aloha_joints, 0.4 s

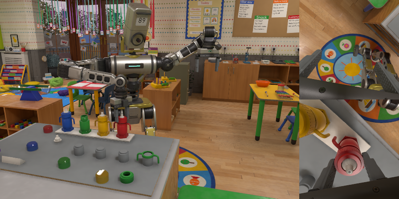R joints 94 37 -103 115 -92 79 -129, 379 -113 124, 0 0 -100, -45 89 0, 54. L joints -1 119 20 105 123 -99 23, 337 386 371, 0 0 -100, 0 -100 0, 110. Torso joints 419. Base. Camera 1593 -222 571, -94 20 -27, 21 98 0
[-0.013, 2.069, 0.357, 1.826, 2.146, -1.736, 0.399, 1.00, 1.641, 0.647, -1.791, 2.009, -1.598, 1.382, -2.254, 0.49, 0.419, 0.000, 0.000, 0.000]

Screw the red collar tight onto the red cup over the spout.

[-0.012, 2.071, 0.359, 1.823, 2.149, -1.739, 0.398, 1.00, 1.638, 0.648, -1.784, 2.005, -1.592, 1.389, -1.367, 0.44, 0.418, 0.000, 0.000, 0.000]
